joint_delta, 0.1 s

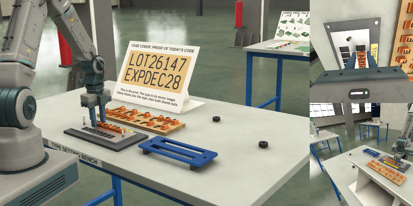R joints -18 29 -14 121 13 30 97, 482 49 38, 0 -1 -100, 98 -20 1, 33. Torso joints 540. Base. Camera -609 -857 535, 82 49 -29, 50 -86 -5

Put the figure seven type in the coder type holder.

R497492496500497508503500
